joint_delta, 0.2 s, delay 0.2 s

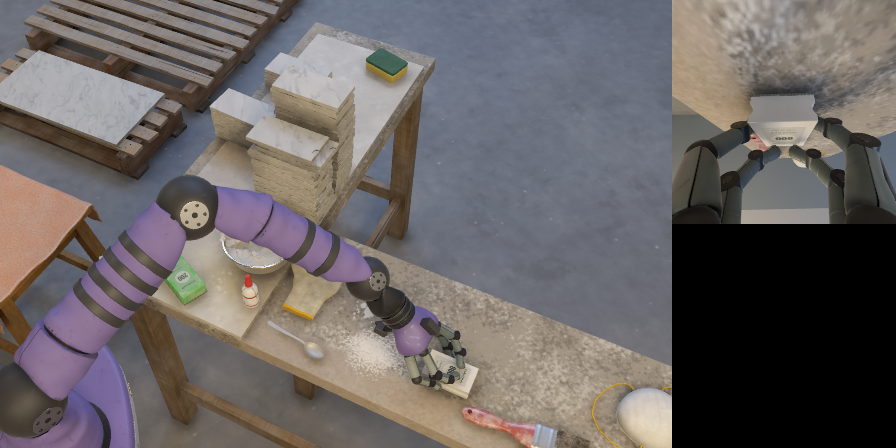R joints -30 59 -39 86 -12 17 -20, 743 -61 21, 49 -48 -73, 70 71 0, 50, tips 18 -33 147, 18 33 147, -18 13 143, -18 -12 143. Torso joints 405. Camera 353 -619 1245, 19 60 -78, 95 -31 -1

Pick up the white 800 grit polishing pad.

R426431472564488523508486t500510498i500485497m500505501r500494501
